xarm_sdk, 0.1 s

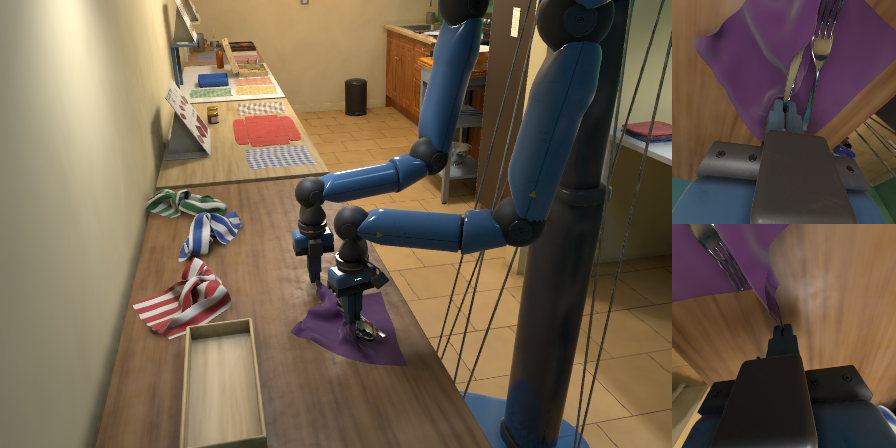R 461 -138 831, 0 2 -100, 100 0 0, 2. L 413 66 840, 1 -1 -100, -96 -27 0, 6. Base. Camera 647 1065 1540, -18 -89 -42, -98 21 -2
right.set_servo_cartesian([460.5, -138.0, 831.4, -180.0, -1.0, 90.0])
right.set_gripper_position(19)
left.set_servo_cartesian([413.2, 65.8, 840.1, -179.8, -0.7, -74.3])
left.set_gripper_position(54)
base.move(0.0, 0.0, 0.0)

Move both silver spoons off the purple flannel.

right.set_servo_cartesian([461.6, -142.4, 831.1, -180.2, 0.0, 89.8])
right.set_gripper_position(27)
left.set_servo_cartesian([409.0, 77.4, 840.0, -179.9, 0.2, -74.4])
left.set_gripper_position(50)
base.move(-0.1, 0.0, 0.0)
